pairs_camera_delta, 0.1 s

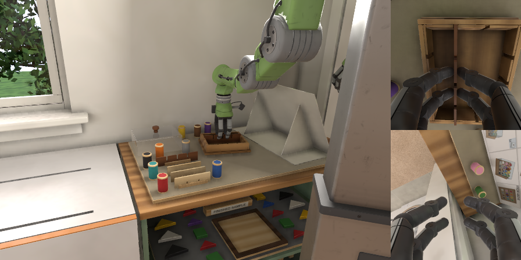R 631 -178 1181, -14 80 58, -99 -14 -4, 24, tips 18 -20 147, 18 20 147, -18 20 147, -18 -20 147. L 116 22 1179, 1 93 38, 15 37 -92, 2, tips 18 8 147, 18 -10 147, -18 -9 146, -18 9 146. Base. Camera 494, 1 -94 -35

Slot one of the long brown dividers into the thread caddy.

R: position x=+0 y=+0 z=+0 rotation rx=+0.0 ry=+0.0 rz=+0.0 grip=-1 thumb thumb_x=+0 thumb_y=+0 thumb_z=-1 index index_x=+0 index_y=+0 index_z=+0 middle middle_x=+0 middle_y=+0 middle_z=+0 ring ring_x=+0 ring_y=+0 ring_z=+0 | L: position x=-1 y=-6 z=-2 rotation rx=+0.0 ry=+0.0 rz=+0.0 grip=+3 thumb thumb_x=+0 thumb_y=+1 thumb_z=-1 index index_x=+0 index_y=-2 index_z=-1 middle middle_x=+0 middle_y=-2 middle_z=-1 ring ring_x=+0 ring_y=+2 ring_z=-1 | base forward=+0 left=+0 turn_left=+0.0
